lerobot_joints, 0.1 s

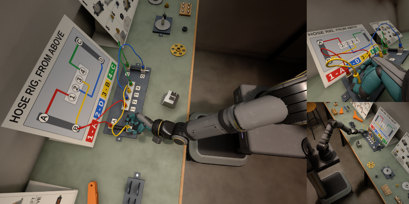R joints -34 51 -14 98 52 -42 53, 647 139 883, 81 39 -45, 46 -89 6, 3, tips 15 27 91, 15 48 92, 6 37 53. Torso joints 532. Base. Camera 538 267 1476, 2 -38 -92, -100 -9 1
{"j1.pos": -33.6, "j2.pos": 50.9, "j3.pos": -13.6, "j4.pos": 98.5, "j5.pos": 51.7, "j6.pos": -41.7, "j7.pos": 52.8, "grip.pos": 4, "thumb_x.pos": 14.8, "thumb_y.pos": 27.1, "thumb_z.pos": 90.7, "index_x.pos": 15.5, "index_y.pos": 47.8, "index_z.pos": 92.2, "middle_x.pos": 5.5, "middle_y.pos": 37.4, "middle_z.pos": 53.0, "t1.pos": 532.1, "forward.pos": 0.0, "left.pos": 0.0, "turn_left.pos": 0.0}

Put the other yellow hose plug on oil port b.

{"j1.pos": -33.5, "j2.pos": 51.5, "j3.pos": -13.5, "j4.pos": 98.3, "j5.pos": 51.5, "j6.pos": -41.9, "j7.pos": 53.1, "grip.pos": 0, "thumb_x.pos": 15.8, "thumb_y.pos": 33.5, "thumb_z.pos": 88.1, "index_x.pos": 16.3, "index_y.pos": 42.6, "index_z.pos": 89.7, "middle_x.pos": 5.5, "middle_y.pos": 37.4, "middle_z.pos": 52.9, "t1.pos": 532.1, "forward.pos": 0.0, "left.pos": 0.0, "turn_left.pos": 0.0}
